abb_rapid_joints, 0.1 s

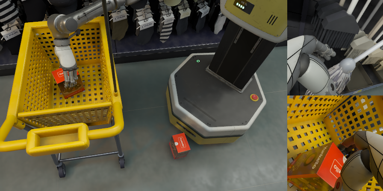R joints 14 45 -1 81 74 -70 -84, 604 -518 520, 32 -15 -94, 32 95 -4, 92, tips 10 -5 134, 25 103 135, 7 103 136, -11 104 131. L joints -12 25 12 114 37 -47 61, 537 448 594, 54 -62 -57, -70 -70 9, 104, tips 9 10 133, 25 -112 135, 6 -113 135, -11 -113 131. Torso joints 509. Camera 863 118 1426, -39 -30 -87, -65 76 4
T_ROB_R: MoveAbsJ [13.7,44.9,-0.7,80.8,74.0,-69.6,-84.3], vmax, fine, tool0;
T_ROB_R: g_MoveTo 92.3;
T_ROB_R: Set_thumb [9.5,-5.2,133.5];
T_ROB_R: Set_index [25.3,103.3,135.3];
T_ROB_R: Set_middle [6.6,103.4,135.8];
T_ROB_R: Set_ring [-11.0,104.0,131.3];
T_ROB_L: MoveAbsJ [-11.9,25.0,12.1,114.4,37.4,-47.0,61.4], vmax, fine, tool0;
T_ROB_L: g_MoveTo 103.7;
T_ROB_L: Set_thumb [8.8,9.9,133.1];
T_ROB_L: Set_index [24.9,-112.5,134.8];
T_ROB_L: Set_middle [6.5,-112.5,135.3];
T_ROB_L: Set_ring [-11.4,-113.2,131.3];
Set_torso [508.9];

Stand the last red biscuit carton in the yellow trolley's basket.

T_ROB_R: MoveAbsJ [13.7,45.3,-0.5,81.4,74.1,-70.0,-83.7], vmax, fine, tool0;
T_ROB_R: g_MoveTo 103.7;
T_ROB_R: Set_thumb [9.0,-10.0,133.5];
T_ROB_R: Set_index [25.3,111.4,135.3];
T_ROB_R: Set_middle [6.6,112.4,135.8];
T_ROB_R: Set_ring [-11.0,112.3,131.3];
